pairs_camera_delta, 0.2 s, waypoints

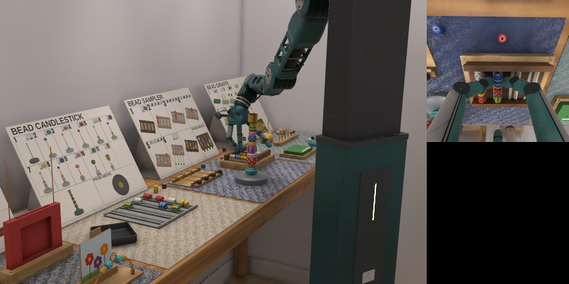R 104 20 2100, 5 98 20, 85 -15 50, 83, tips 0 -17 153, 15 9 153, -100 58 134. Base. Camera 560, 1 -97 -23

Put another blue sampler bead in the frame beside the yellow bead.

position x=+0 y=+10 z=+2 rotation rx=+0.0 ry=+0.1 rz=-0.5 grip=-15 thumb thumb_x=+0 thumb_y=+4 thumb_z=-2 index index_x=-6 index_y=-4 index_z=-3 middle middle_x=+0 middle_y=+0 middle_z=+0 | base forward=+0 left=+0 turn_left=+0.0
